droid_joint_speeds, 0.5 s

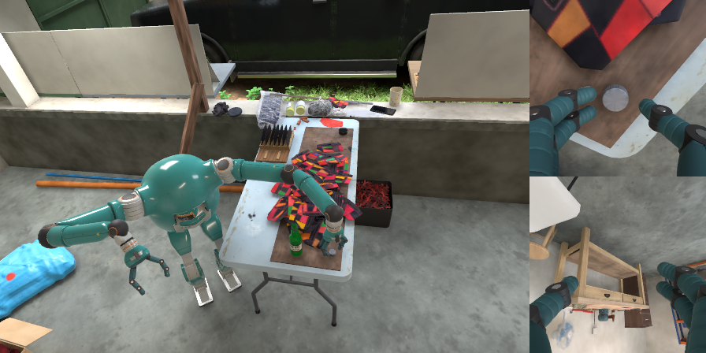R joints 139 103 -79 133 84 -66 -38, 525 -232 232, 68 19 -71, -27 96 0, 85, tips 0 -52 146, 12 50 147, -12 50 147. L joints 110 76 -76 51 -83 89 80, 631 490 36, 0 0 -100, 18 98 0, 45, tips 0 32 145, 12 -31 146, -12 -30 147. Torso joints 289. Base. Camera 1388 -74 1312, -70 27 -66, 45 89 -11

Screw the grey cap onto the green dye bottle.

[0.00, 0.00, 0.00, 0.00, 0.00, 0.00, 0.00, 0.32, 0.000, 0.000, 0.000, 0.000, 0.000, 0.000, 0.000, 0.000, 0.000, -0.02, 0.00, 0.00, 0.01, 0.00, -0.02, 0.01, 0.64, 0.000, 0.000, 0.000, 0.000, 0.000, 0.000, 0.000, 0.000, 0.000, 0.000, 0.000, 0.000, 0.000]
